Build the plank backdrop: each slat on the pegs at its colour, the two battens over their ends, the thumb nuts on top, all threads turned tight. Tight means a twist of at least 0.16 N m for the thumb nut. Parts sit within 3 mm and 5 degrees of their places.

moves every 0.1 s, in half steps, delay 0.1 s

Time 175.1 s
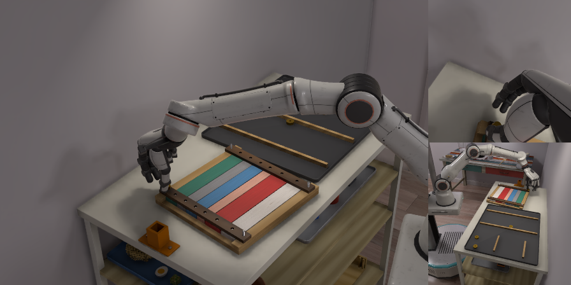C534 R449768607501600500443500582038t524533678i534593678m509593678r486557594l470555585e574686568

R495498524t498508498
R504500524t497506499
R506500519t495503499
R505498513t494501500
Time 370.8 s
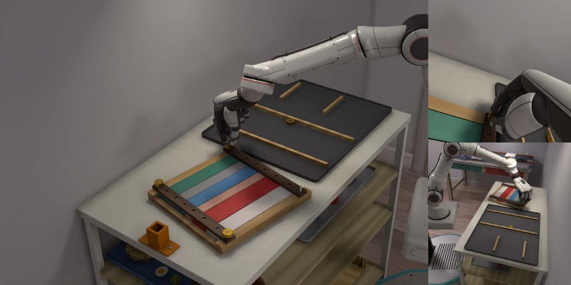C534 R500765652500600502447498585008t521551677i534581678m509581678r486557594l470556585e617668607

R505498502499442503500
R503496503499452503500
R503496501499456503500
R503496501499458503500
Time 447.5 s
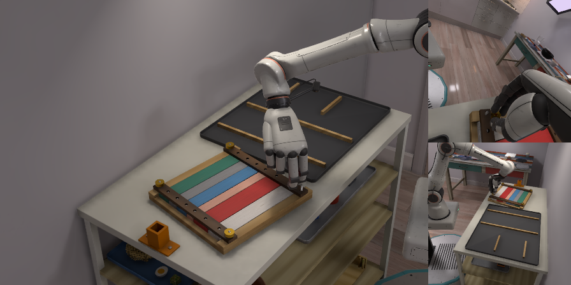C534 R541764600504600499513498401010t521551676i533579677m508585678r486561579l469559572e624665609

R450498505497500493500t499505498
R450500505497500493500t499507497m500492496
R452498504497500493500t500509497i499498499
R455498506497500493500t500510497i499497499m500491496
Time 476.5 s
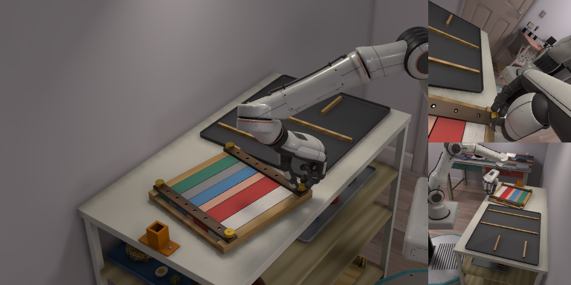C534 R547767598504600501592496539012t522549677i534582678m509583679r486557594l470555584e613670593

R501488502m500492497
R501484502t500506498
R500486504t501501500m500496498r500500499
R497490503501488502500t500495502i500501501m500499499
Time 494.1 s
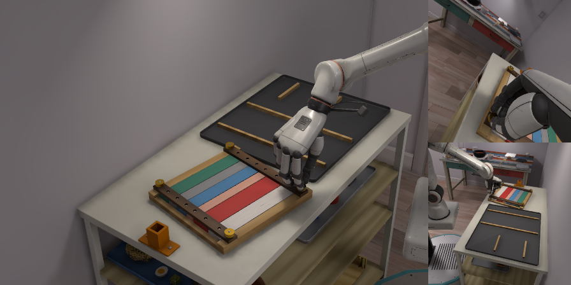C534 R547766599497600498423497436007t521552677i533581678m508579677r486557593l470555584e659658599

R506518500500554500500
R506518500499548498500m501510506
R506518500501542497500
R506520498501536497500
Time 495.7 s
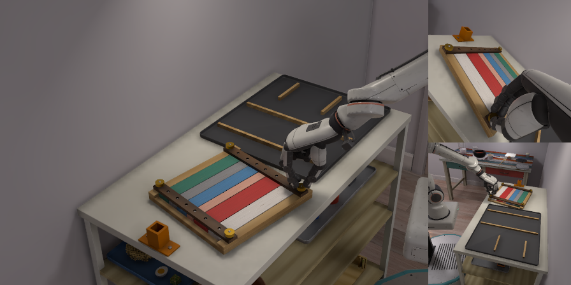C534 R548765598496600501407496537008t522552676i533581678m509581678r486557593l470555584e677660602

R501518502499558498500
R501518502500560496500
R501518502500558496500m500513506
R501518502499558498500
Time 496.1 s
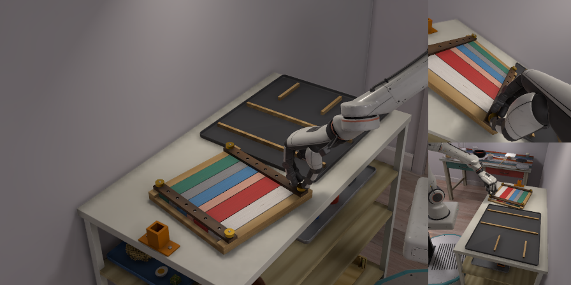C534 R548765598497600503431496572008t522551676i533581678m509581678r486557593l470555584e668658602

R498512501499558498500m500500499
R498510501499560498500m500490496
R498510501499558498500t501500501m500490496
R499510503502558499500i500501500m499494497
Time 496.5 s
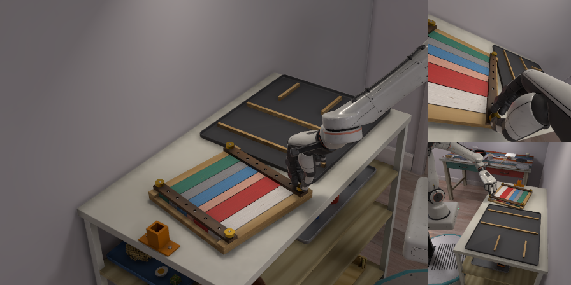C534 R548766598499600503469497595010t520552676i533581678m510586680r486557593l470555584e654658598

R499510503502558499500t502500501m499496498
R499510503501558497500m500497498
R499510503501560497500t503499501m500496498
R499510503500558500500
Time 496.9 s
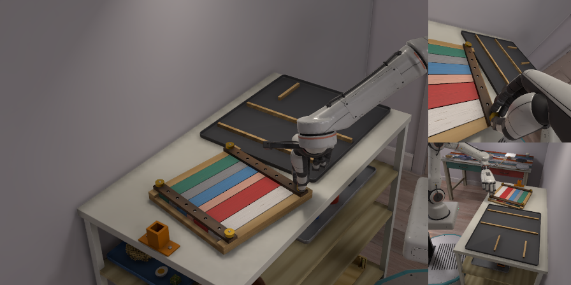C534 R547766598500600503513497599008t520553677i533582678m509583679r486557593l470555584e640660593

R501510502500546500500
Rt503498501i500499500m500495498
Rm500494498
hold
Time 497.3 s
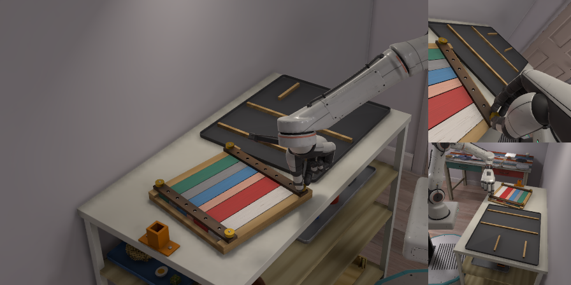C534 R548766598501600503538497593008t521553677i534581678m509584679r486557593l470555584e631662591

Rt502497500m500494497
R499510503502514499500m499493497
R499510503502538499500
R498510501500554500500
R498510501500558500500i500500499m500493497
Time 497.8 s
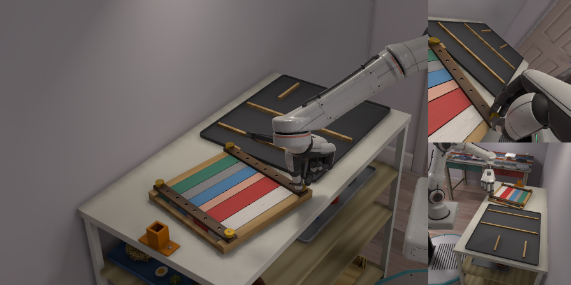C534 R548766598502600503550496587009t522552676i534581678m509582678r486557593l470555584e627664591

R499510503500558500500
R497508503500558500500
R497508503500552500500t501498501
R497508503500540500500
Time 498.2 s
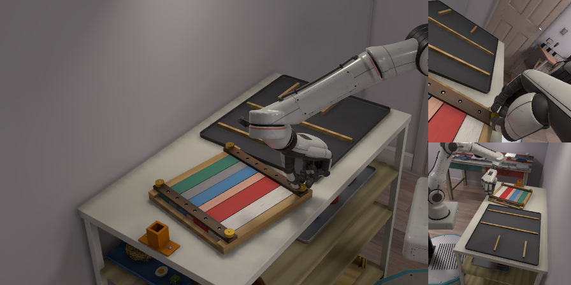C534 R548767598503600502582496557009t522552676i534581677m509583678r486557593l470555584e617668592

R497508503500526500500t500498501m500492496
Rm500491496
R499508503i500500501
R499508503500500500500t499497501
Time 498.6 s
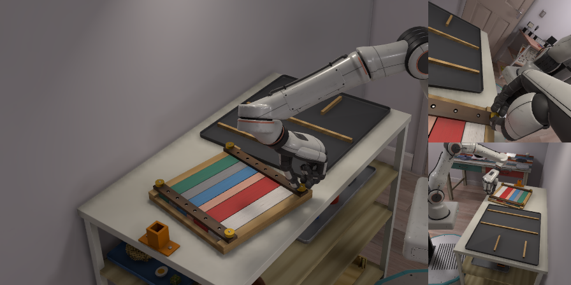C534 R547767598504600502592496539009t522552676i534581677m509583678r486557593l470555584e614670593

Rm499490496
Rm499489496
R499502503
R499492503
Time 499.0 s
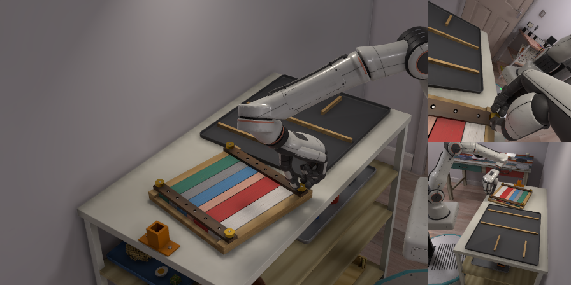C534 R547766598504600501592496539009t522551677i534581678m509583679r486557593l470555584e614670593

R499488503t499498501i500499500m499489495
R498486501
R498488501501492502500t499502500
R501492502501476502500t500502499m500499499
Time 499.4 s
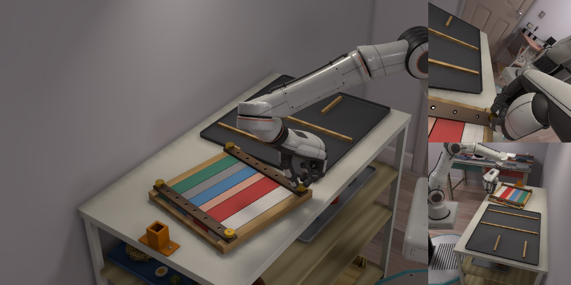C534 R547765598504600501592496540007t521549678i534581678m508574675r486557593l470555584e614670593

R503498501500458500500t500502499i500501500m501507503
R503498501500442500500m501508503
R503498501501432502500
R504496500501428502500
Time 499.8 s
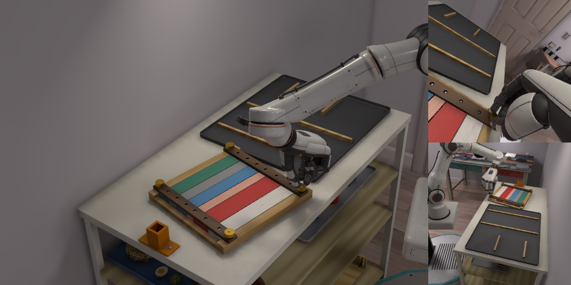C534 R547764598503600502567496574008t521552677i534581678m509580677r486557593l470555584e622666591

R504498500501428502500m500501501
R504498500501430502500
R504498500501428502500
R505496502501428502500
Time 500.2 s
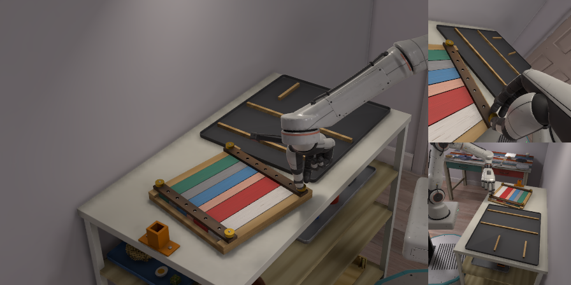C534 R547764598501600503524497597008t521552677i534581678m509581678r486557593l470555584e633662592

R503498503500428500500
R503498503500430500500
R503498503501430502500
R505498502499428503500
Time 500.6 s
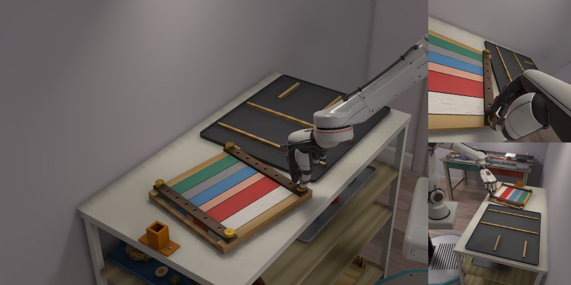C534 R548764598501600503470497595008t521552677i534581678m509581678r486557593l470555584e650658596

R505498502499428503500
R503498503499430503500
R502498504499432503500
R503498503499436503500
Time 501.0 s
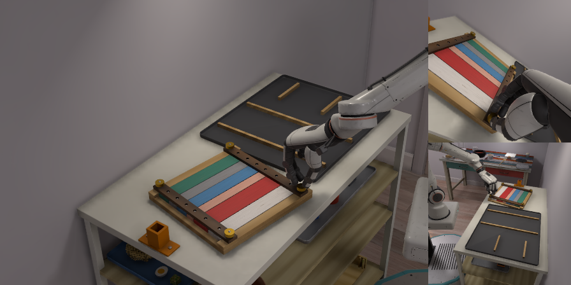C534 R548764598499600503424498565008t521552677i534581678m509581678r486557593l470555584e667658602

R503498503498442501500
R502496504498454501500
R502496504499466503500
R502498504497470503500
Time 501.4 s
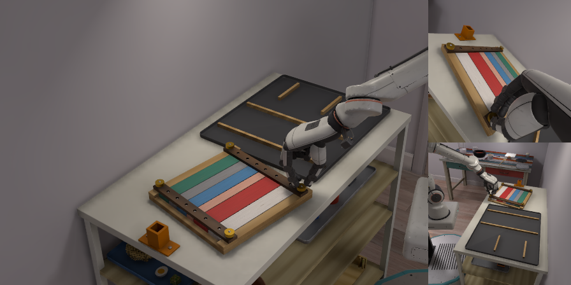C534 R548764598498600502404498529008t521552677i534581678m509581678r486557593l470555584e677660602

R501500502496468502500
R501498502498470501500
R501498502498472501500
R501498502498472501500
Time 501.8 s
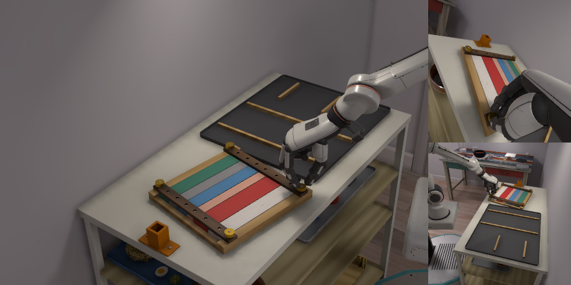C534 R548764599497600501400497506008t521552677i534581678m509581678r486557593l470555584e679660599

R499498503498472501500
R501498502498470501500
R501500502500468500500
R501500502500466500500
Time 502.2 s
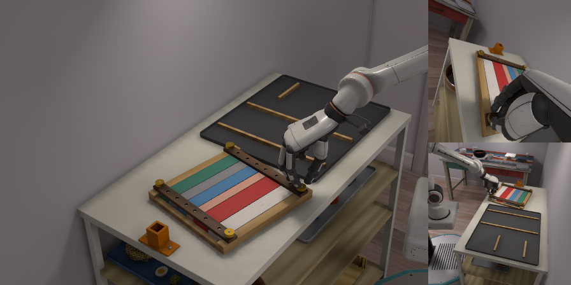C534 R548764599497600500401497484008t521552677i534581678m509581678r486557593l470555584e677660597

R500498500497462499500
R500498500497460499500
R499500503498454501500
R499500503498444501500
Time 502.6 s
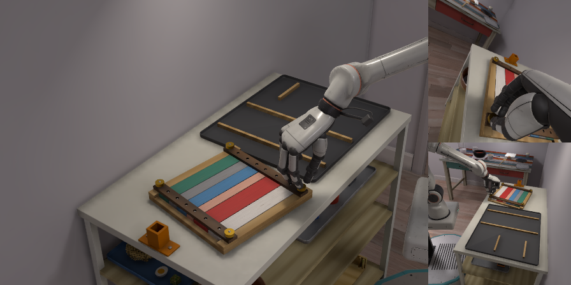C534 R548764599497600499410497456008t521552677i534581678m509581678r486557593l470555584e671659597

R500500504499436498500
R502500504499432498500
R502500504499428498500
R501500502499428498500
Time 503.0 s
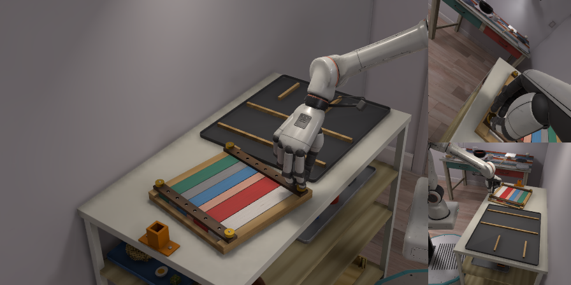C534 R548764599497600498442497419008t521552677i534581678m509581678r486557593l470555584e656658600

R499500503498428496500
R499502503500428496500
R501502502500428496500
R501502502500428496500
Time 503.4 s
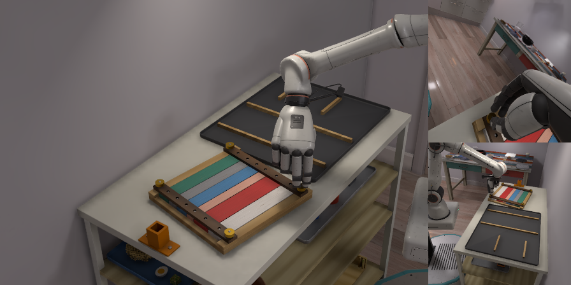C534 R547764599498600497493497400008t521552677i534581678m509581678r486557593l470555584e639660606

R501500502500436496500
R501500502500450496500
R503504501501468497500
R503512501
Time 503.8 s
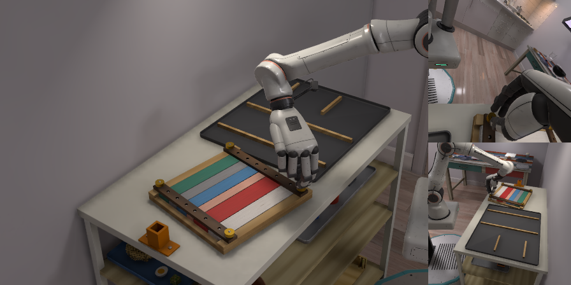C534 R547764599500600496536496407008t521552677i534581678m509581678r486557593l470555584e625664608

R503518503501500497500
R503518503501506497500
R503516503502512499500
R502514506502522499500
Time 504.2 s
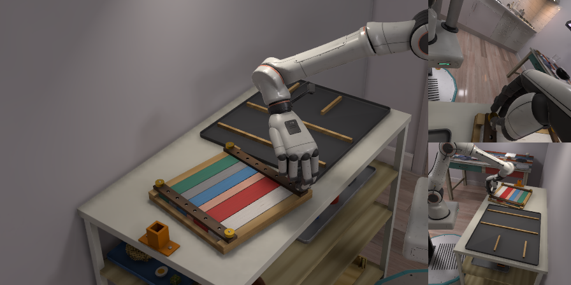C534 R547766599502600496536496407008t521551677i534581678m509580676r486557593l470555584e623665608

R504514505502534499500m500502502
R504514505503548501500
R504514505503556501500m500503503
R506514504502558499500
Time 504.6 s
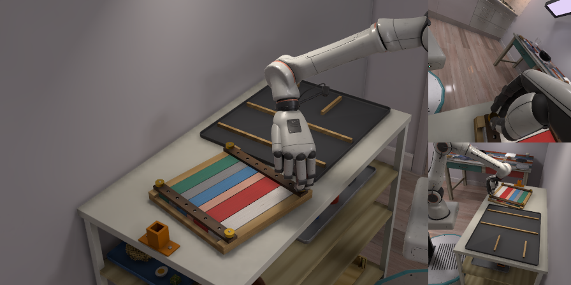C534 R547766599500600496507496400008t521551677i534581678m509580676r486557593l470555584e629663608

R506514504502558499500t500501500m500504504
R505514502502558499500
R505514502502558499500m500505504
R505516502503558501500
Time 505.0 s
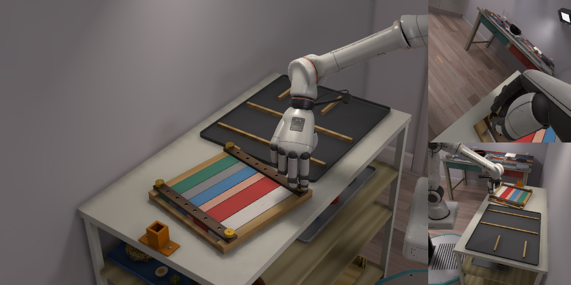C534 R547766599499600496464496407008t521551677i534581678m509579676r486557593l470555584e642659605

R507516501503560501500m501506505
R507516501502558499500m501507505
R506516500500556500500m501508505
R506518500502558499500
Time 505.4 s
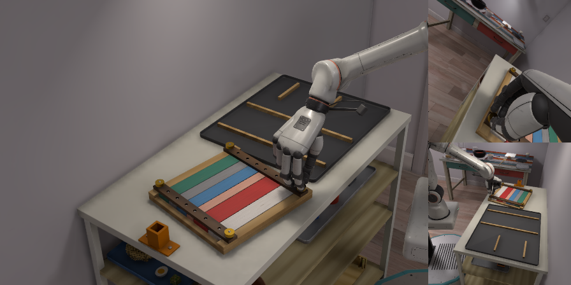C534 R547766599498600497427496432008t521551677i534581678m509579677r486557593l470555584e657658600

R506518500502556499500
R506518500501550497500t500502500m500509505
R506518500501546497500
R506518498501538497500m500510505
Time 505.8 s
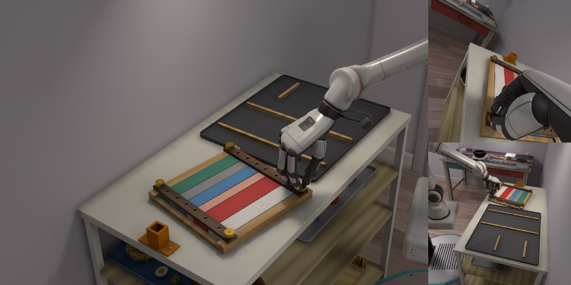C534 R547766599497600499406497466007t521552677i534581678m509579677r486557593l470555584e670658597

R506520498501532497500t501501499
R506520498499530498500
R506520500499528498500m501510506
R506520500501526497500m501511506
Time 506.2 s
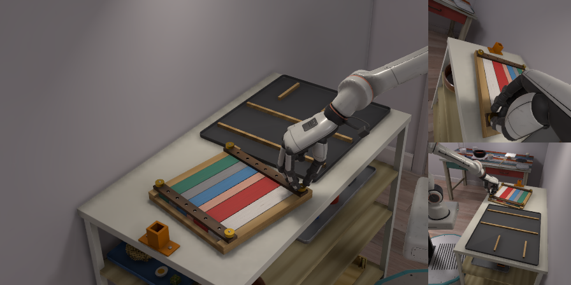C534 R548766599496600500401496491007t521553676i534581678m509580677r486557593l470555584e676659597

R504520498501526497500
R504520498500528496500t500499500
R504520500498528496500m501512506
R504520500499528498500
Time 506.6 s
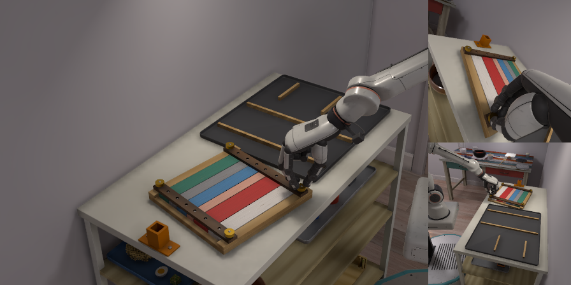C534 R548765599496600501401496511007t522553676i534581678m509580677r486557593l470555584e678660599

R504520500501530497500t500499501
R504518500500534496500
R503518501498536496500m500512507
R503518501499546498500
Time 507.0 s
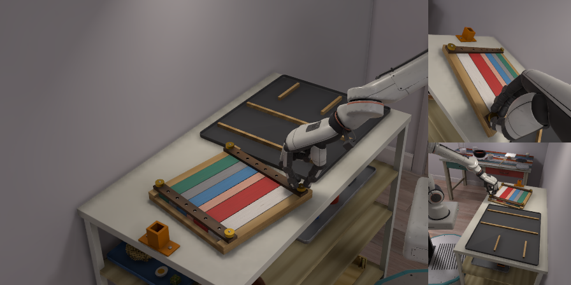C534 R548765598496600501406496534008t521552677i534581678m509581677r486557593l470555584e677660601

R503518501499554498500
R501520502501558497500m501513506
R501520502500558496500
R501518502498558496500
